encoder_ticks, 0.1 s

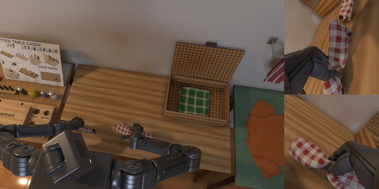R joints 44 57 -94 127 2 -65 103, 379 -156 64, 2 17 -98, 99 -11 0, 0, tips 14 29 105, 18 42 106, 3 41 106, -11 39 102, -23 40 92. L joints 40 62 -88 127 9 -48 46, 364 163 64, 10 12 -99, -75 66 0, 0, tips 14 -31 104, 18 -43 106, 6 -42 105, -10 -38 102, -23 -40 92. Torso joints 801. Base. Camera -50 -260 1420, 45 6 -89, 14 -99 1
2544,2695,977,3489,2071,1303,3216,0,14,29,105,18,42,106,3,41,106,-11,39,102,-23,40,92,2500,2754,1042,3494,2153,1506,2573,0,14,-31,104,18,-43,106,6,-42,105,-10,-38,102,-23,-40,92,801,0,0,2048

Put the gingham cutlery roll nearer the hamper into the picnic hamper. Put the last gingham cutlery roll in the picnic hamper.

2545,2695,977,3489,2071,1303,3216,0,17,66,84,15,21,94,5,30,99,-11,39,102,-24,40,92,2499,2756,1041,3481,2165,1530,2572,0,18,-65,85,16,-22,95,4,-32,99,-10,-39,102,-23,-40,92,801,0,0,2048
